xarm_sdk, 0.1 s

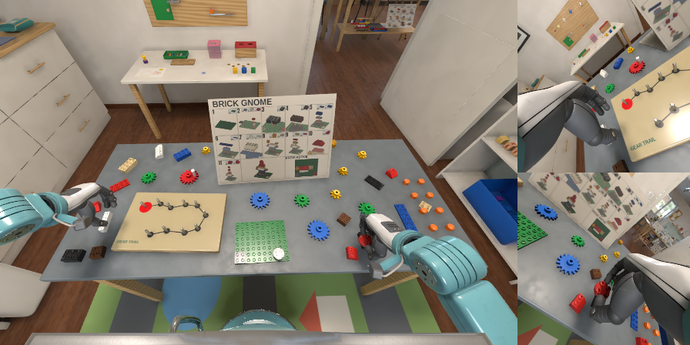R 330 -277 100, 0 0 -100, 100 -2 0, 15, tips 17 25 107, 17 67 107, 6 44 63. L 390 400 145, 1 0 -100, -99 -15 -1, 38, tips 15 -20 124, 24 -73 125, 6 -73 125. Base. Head 0 52. Camera 138 0 633, 62 0 -78, 0 -100 0
right.set_servo_cartesian([330.4, -277.1, 100.2, 179.7, 0.2, 88.6])
right.set_gripper_position(136)
right.move_thumb(16.8, 25.2, 106.8)
right.move_index(17.4, 67.0, 107.3)
right.move_middle(6.4, 44.3, 63.2)
left.set_servo_cartesian([389.9, 399.9, 144.6, -179.6, 0.2, -81.4])
left.set_gripper_position(339)
left.move_thumb(14.6, -19.9, 123.9)
left.move_index(23.6, -73.0, 125.5)
left.move_middle(6.2, -73.4, 125.4)
base.move(0.0, 0.0, 0.0)
head.move(0.0, 51.6)

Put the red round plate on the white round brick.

right.set_servo_cartesian([328.4, -221.1, 99.2, 179.7, 0.2, 90.6])
right.set_gripper_position(5)
right.move_thumb(16.9, 29.5, 104.8)
right.move_index(18.4, 60.8, 104.9)
right.move_middle(6.4, 44.4, 63.1)
left.set_gripper_position(343)
left.move_thumb(14.7, -19.7, 124.0)
left.move_index(23.6, -73.1, 125.4)
left.move_middle(6.1, -74.0, 125.4)
base.move(0.1, -0.2, 0.0)
